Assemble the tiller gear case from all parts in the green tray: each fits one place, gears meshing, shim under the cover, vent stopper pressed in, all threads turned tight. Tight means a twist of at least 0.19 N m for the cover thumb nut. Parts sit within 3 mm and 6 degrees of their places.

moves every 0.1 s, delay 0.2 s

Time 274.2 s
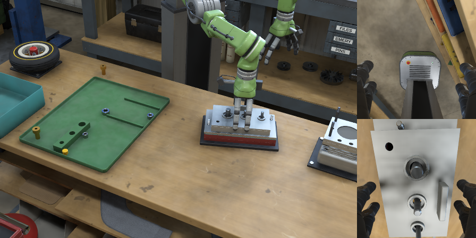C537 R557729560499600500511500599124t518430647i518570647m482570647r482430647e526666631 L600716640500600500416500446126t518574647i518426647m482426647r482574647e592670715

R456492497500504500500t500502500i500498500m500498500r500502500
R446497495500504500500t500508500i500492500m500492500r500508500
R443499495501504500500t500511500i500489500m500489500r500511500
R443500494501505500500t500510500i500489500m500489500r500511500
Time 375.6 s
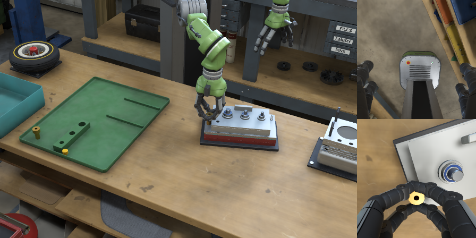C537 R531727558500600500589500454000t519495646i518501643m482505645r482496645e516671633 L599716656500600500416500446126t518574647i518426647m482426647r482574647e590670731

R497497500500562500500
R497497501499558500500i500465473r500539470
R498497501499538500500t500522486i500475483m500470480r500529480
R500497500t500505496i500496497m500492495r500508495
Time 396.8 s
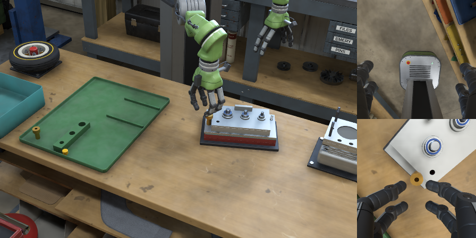C537 R527719555500600500565500424029t518478646i518522647m482522646r482478646e515669631 L598716656500600500416500446126t518574647i518426647m482426647r482574647e590670731

B511483500
B518472500
R497503496 B519470500
B514478500
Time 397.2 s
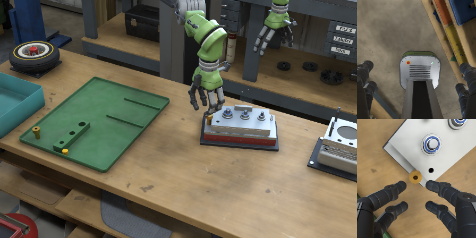C537 R527718553499600499565500424029t518478646i518522647m482522646r482478646e514669627 L598716655500600500416499446126t518574647i518426647m482426647r482574647e589670728

hold
hold
hold
hold
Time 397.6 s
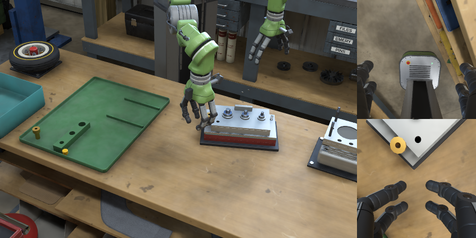C537 R520721539500600501565501424029t518478646i518522647m482522646r482478646e509669618 L591716640501600501416501446126t518574647i518426647m482426647r482574647e584670718

hold
hold
hold
hold
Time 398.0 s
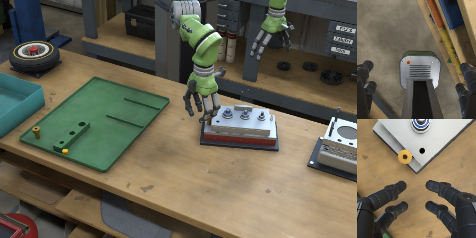C537 R523718545499600499565500424029t518478646i518522647m482522646r482478646e510669618 L594716646500600499416499446126t518574647i518426647m482426647r482574647e584670719

hold
hold
L501499504
L500501501
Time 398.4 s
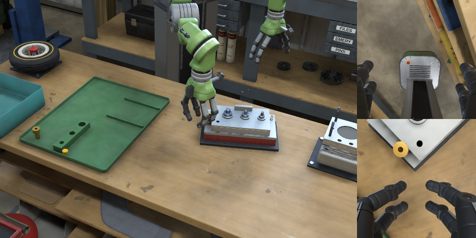C537 R521720542500600500565500424029t518478646i518522647m482522646r482478646e509669618 L592716643500600501416500446126t518574647i518426647m482426647r482574647e584670719

Re500501498 L500503499e500504498
R499500499e500504498 L500507499e500507499
Re501507497 L500509500e500510499
Re501508497 L500512502e500513499
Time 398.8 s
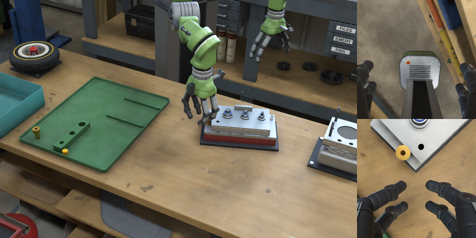C537 R522719543500600500565500424029t518478646i518522647m482522646r482478646e509669618 L593716644500600500416500446126t518574647i518426647m482426647r482574647e584671719

Re501509497 L500514503e501516499
Re501509496 L500516502e501517499
Re502509496 L500519501e501517499
Re502508496 L500519501e501516499
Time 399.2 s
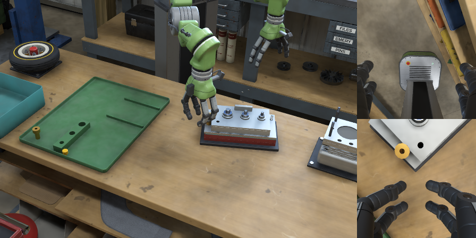C537 R521719542500600500565500424029t518478646i518522647m482522646r482478646e509673617 L593722644500600500416500446126t518574647i518426647m482426647r482574647e584676719

R500498501e502506496 L500515501e501514499
Re501505496 L500510501e501511499
Re501504497 L500508502e501509499
Re501503497 L500507502e501508499
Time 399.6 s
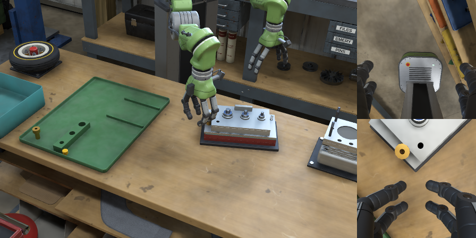C537 R522719543500600500565500424029t518478646i518522647m482522646r482478646e510676616 L593728644500600500416500446126t518574647i518426647m482426647r482574647e584682719

Re501502498 L500507501e501507499
Re501502498 L500505501e501505498
Re501501498 L500503501e501504499
Re501501498 L500502501e501503499
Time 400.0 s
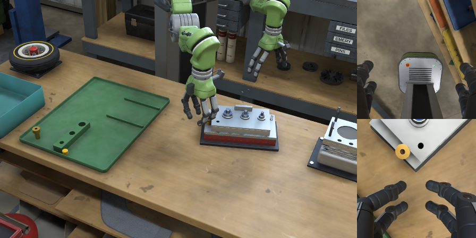C537 R521719543500600500565500424029t518478646i518522647m482522646r482478646e510678616 L593732644500600500416500446126t518574647i518426647m482426647r482574647e584686719

Re501501498 L500502501e501502499
Re501501498 L500502502e501502499
L500502502e500505499
L500504501e500507498
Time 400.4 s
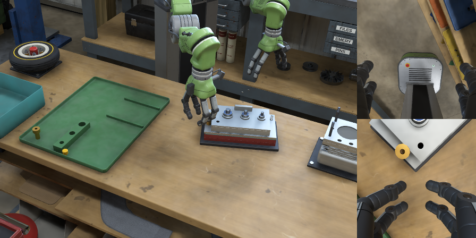C537 R522719543500600500565500424029t518478646i518522647m482522646r482478646e510679616 L593734644500600500416500446126t518574647i518426647m482426647r482574647e584687719

L501505501e500506498
L501503501e500504499
L500502501
hold
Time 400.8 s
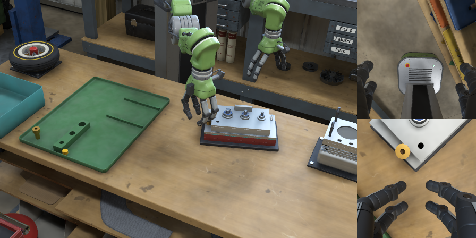C537 R521719543500600500565500424029t518478646i518522647m482522646r482478646e510680615 L593735644500600500416500446126t518574647i518426647m482426647r482574647e584689719

hold
hold
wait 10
R489499501500497501500t500504500i500495500m500496500r500504500
R476499500500494502500t500505500
